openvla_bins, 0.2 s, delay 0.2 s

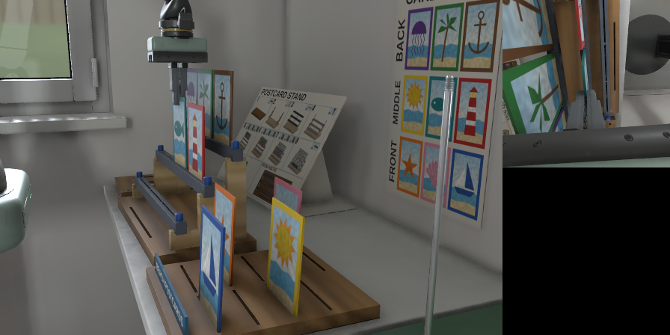R -147 -139 990, 0 98 17, -91 7 -40, 2. Base. Camera 348, 0 -98 -22

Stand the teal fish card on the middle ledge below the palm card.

129 131 126 131 128 130 0 128 128 128
